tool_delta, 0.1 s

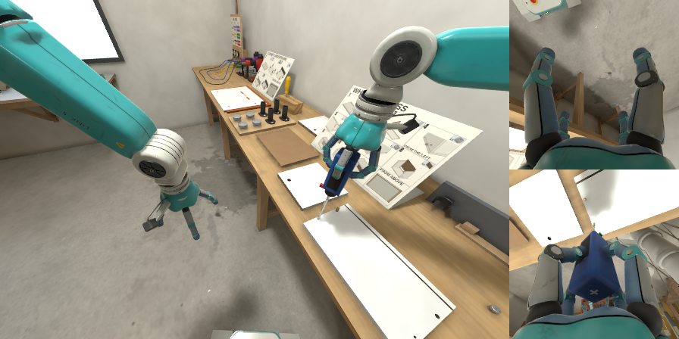R 198 256 286, -4 100 0, -67 -3 -74, 35, tips 0 -23 121, 23 0 121, 0 25 122, -24 0 122. L -177 392 265, -7 99 12, -88 0 -47, 126, tips 0 72 123, 73 0 123, 0 -73 123, -73 0 123. Base. Head 2 42. Camera 481, 0 67 74, 100 0 0

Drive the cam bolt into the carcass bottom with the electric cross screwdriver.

R501500502500501501485t500538471i453499449m501451454r548498453 L500500500500500500499t500499500i500500500m500500500r500500500 B500500500
